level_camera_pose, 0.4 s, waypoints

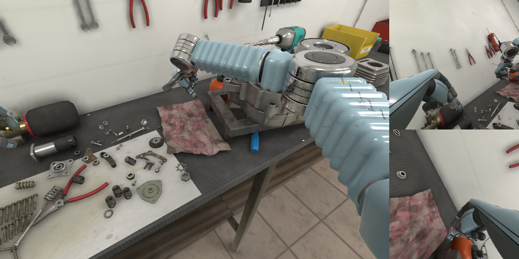R -15 378 636, 48 88 7, -44 18 88, 5, tips 17 68 129, 16 109 127, 6 70 82, -9 63 72, -20 60 62. L -361 261 285, 28 83 48, 11 47 -88, 3, tips 17 -69 129, 16 -108 127, 7 -69 82, -10 -63 72, -20 -60 62. Head -19 41. Camera 1357, 0 66 75, 100 0 0
R496594409548588507456518588005t500500500i500500500m500500500r500500500l500500500 L410565321528583548511547412003t500500500i500500500m500500500r500500500l500500500 E500500

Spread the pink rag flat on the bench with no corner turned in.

R497600416553585504448529580002t499502499i500499500m500499500l501500500 L410565321529583548511547412003t499500499i500501500l501500500
